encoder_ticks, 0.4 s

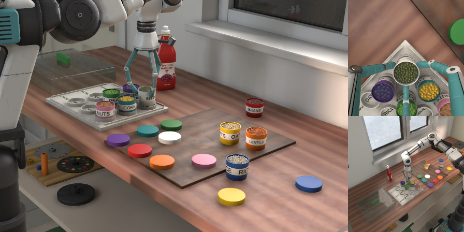R joints -18 108 -9 90 -71 63 57, 412 -562 1002, 0 -1 -100, -50 87 -1, 53, tips 0 -32 199, 29 17 199, -29 17 199. Torso joints 458. Base. Camera -1166 133 1603, 83 -42 -37, -44 -90 2
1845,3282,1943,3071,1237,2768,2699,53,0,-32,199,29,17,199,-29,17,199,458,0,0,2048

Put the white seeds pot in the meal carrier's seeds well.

1819,3276,1955,3070,1228,2750,2704,39,0,-22,197,16,9,197,-16,8,195,458,0,0,2048
